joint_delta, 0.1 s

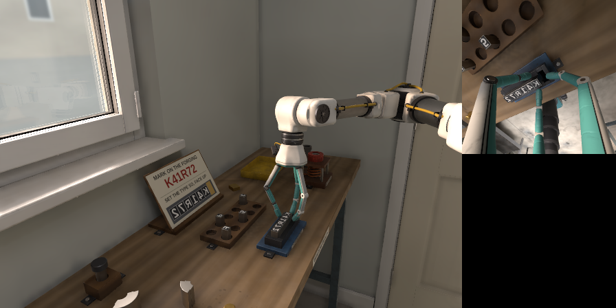R joints 94 68 -86 130 96 -87 -144, 471 -245 50, -2 12 -99, -90 -44 -4, 39, tips 0 -26 199, 22 12 199, -22 13 200. Torso joints 292. Base. Camera 211 502 499, 48 -81 -32, -87 -50 -4

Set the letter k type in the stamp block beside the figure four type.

R522494516489518473518509t500497500i507505500m497502499 B500500500
